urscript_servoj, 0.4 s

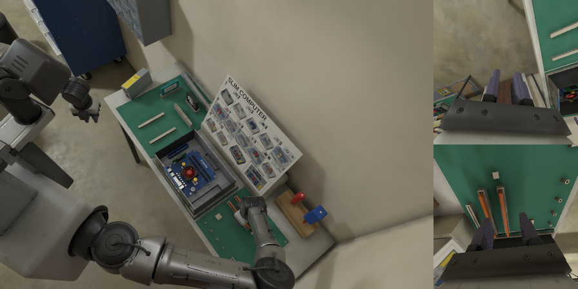R joints 83 77 -125 104 78 -49 -37, 368 -484 82, 0 3 -100, -93 37 1, 50. L joints 98 51 -123 127 77 -65 -73, 390 230 202, 0 -1 -100, 50 -87 1, 24. Torso joints 467. Base. Camera 46 -431 1254, 42 15 -90, 47 -88 8
servoj([1.4537, 1.3499, -2.1840, 1.8164, 1.3591, -0.8624, -0.6543]) # right
rq_move(120) # right
servoj([1.7111, 0.8950, -2.1553, 2.2154, 1.3440, -1.1345, -1.2783]) # left
rq_move(190) # left
set_torso([0.467])
set_base([0.000, 0.000, 0.0000])

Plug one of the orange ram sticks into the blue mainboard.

servoj([1.4059, 1.3610, -2.1509, 1.7870, 1.3417, -0.8626, -0.6158]) # right
rq_move(189) # left
set_base([0.000, 0.000, -0.0005])
